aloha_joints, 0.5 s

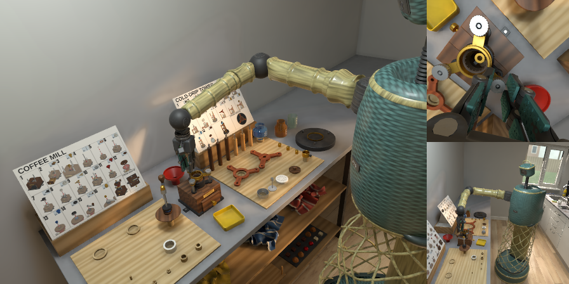R joints 96 52 76 97 -88 -80 -25, 782 -306 170, 1 0 -100, 94 -35 1, 23. Torso joints 707. Base. Camera 585 813 968, 6 -85 -52, -99 0 -11
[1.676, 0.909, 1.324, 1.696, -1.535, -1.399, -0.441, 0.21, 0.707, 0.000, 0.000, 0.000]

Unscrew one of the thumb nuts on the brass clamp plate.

[1.679, 0.908, 1.328, 1.693, -1.529, -1.409, -1.480, 0.18, 0.703, 0.000, 0.000, 0.000]
